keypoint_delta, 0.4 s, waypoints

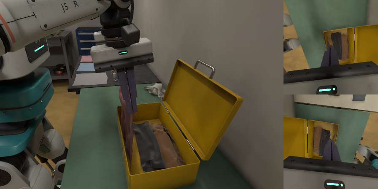R -20 231 370, 14 99 4, -96 15 -23, 3. L -74 230 598, 14 99 3, 96 -14 23, 3. Base. Camera 511, 1 46 89, 100 -3 0

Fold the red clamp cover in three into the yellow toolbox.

R497499499501501501493502499 L495500499495500499504499501 B500500500
